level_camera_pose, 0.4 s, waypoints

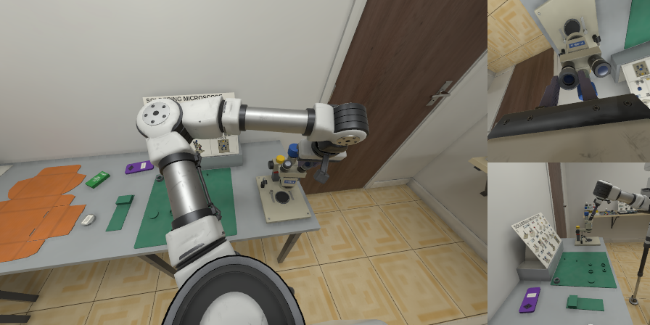R 208 378 367, 3 91 42, -100 1 7, 35. Base. Camera 677, 0 72 70, 100 0 0
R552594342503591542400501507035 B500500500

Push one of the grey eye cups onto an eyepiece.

R552595342503591542400500507025
